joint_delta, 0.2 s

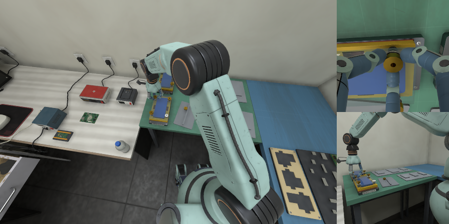R joints -30 43 78 -5 51 75, 502 297 888, 0 0 -100, 74 -67 0, 21, tips 0 -18 147, 17 9 147, -16 10 147. Torso joints 271. Base. Camera 39 210 1503, 49 0 -87, -1 -100 0

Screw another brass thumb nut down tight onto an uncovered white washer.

R500500500500500502483t500511495i486493493m514492493
